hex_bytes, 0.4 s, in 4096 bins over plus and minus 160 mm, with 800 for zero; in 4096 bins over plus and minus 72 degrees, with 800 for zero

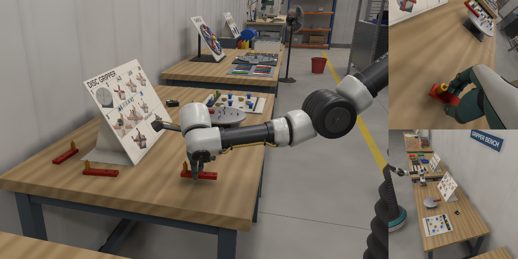R 10 474 880, 0 100 0, 19 0 98, 19, tips 15 29 124, 24 62 126, 6 63 125, -9 40 59, -21 40 54. Base. Camera 1327, 0 36 93, 100 -1 0

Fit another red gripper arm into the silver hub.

80C8016DC7F68087ABF5A7FF8147FD8008008008008008007F58167DC7FC8127E7800800800
